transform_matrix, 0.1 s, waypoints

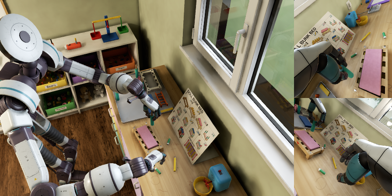R 779 -301 208, 11 14 -98, 61 77 18, 40, tips 22 27 153, 34 88 154, 9 88 154. L 732 98 158, -1 0 -100, -95 32 1, 15, tips 22 -40 153, 34 -76 154, 9 -75 154. Base. Camera 843 -1106 1564, -8 70 -71, 100 6 -5
right matrix: -0.782 0.613 0.108 0.779 0.623 0.770 0.141 -0.301 0.003 0.177 -0.984 0.208; gripper: 0.040; thumb: 0.022 0.027 0.153; index: 0.034 0.088 0.154; middle: 0.009 0.088 0.154
left matrix: -0.324 -0.946 -0.005 0.732 -0.946 0.324 0.003 0.098 -0.001 0.006 -1.000 0.158; gripper: 0.015; thumb: 0.022 -0.040 0.153; index: 0.034 -0.076 0.154; middle: 0.009 -0.075 0.154
base: 0.000 0.000 0.000

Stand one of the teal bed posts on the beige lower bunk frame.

right matrix: -0.782 0.613 0.108 0.779 0.623 0.769 0.142 -0.301 0.004 0.179 -0.984 0.209; thumb: 0.021 0.027 0.153
left matrix: -0.393 -0.920 -0.006 0.745 -0.920 0.393 -0.001 0.065 0.003 0.005 -1.000 0.160; gripper: 0.001; thumb: 0.023 -0.052 0.150; index: 0.033 -0.070 0.153; middle: 0.009 -0.070 0.152
base: 0.000 -0.001 -0.001
